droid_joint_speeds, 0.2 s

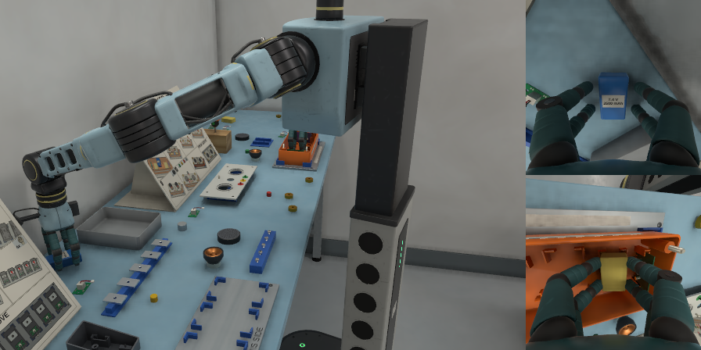R joints 73 95 -111 108 98 -56 -99, 292 -406 38, -9 27 -96, -24 93 28, 29, tips 19 -22 130, 19 23 131, -19 23 131, -19 -22 131. L joints 59 56 -80 63 -98 68 -21, 508 442 22, 0 0 -100, 88 -47 0, 54, tips 19 35 131, 19 -35 131, -19 -35 131, -19 35 131. Torso joints 755. Base. Camera -315 1043 597, 42 -82 -39, -89 -46 -1

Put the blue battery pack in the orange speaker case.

[0.00, 0.00, 0.00, 0.00, 0.00, 0.00, 0.00, 0.87, 0.000, -0.005, 0.000, 0.000, 0.000, 0.000, 0.000, 0.000, -0.005, 0.000, 0.000, -0.005, 0.00, 0.00, 0.00, 0.00, 0.00, 0.00, 0.00, 0.53, 0.000, -0.013, 0.000, 0.000, 0.014, 0.000, 0.000, 0.014, 0.000, 0.000, -0.014, 0.000, 0.000, 0.000, 0.000, 0.00]
